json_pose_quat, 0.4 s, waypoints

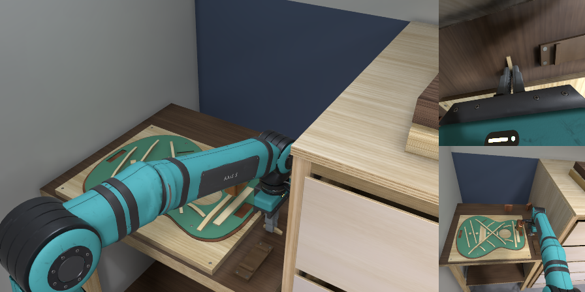R 595 -306 -8, 0 0 -100, -94 35 0, 6. Camera -284 -397 822, 80 20 -56, 23 -97 -2
{"arm": {"position": [0.595, -0.306, -0.008], "rotation": [0.001, -0.571, 0.821, -0.001], "gripper": 0.006}}

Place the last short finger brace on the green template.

{"arm": {"position": [0.597, -0.302, 0.007], "rotation": [0.000, -0.574, 0.819, 0.000], "gripper": 0.000}}
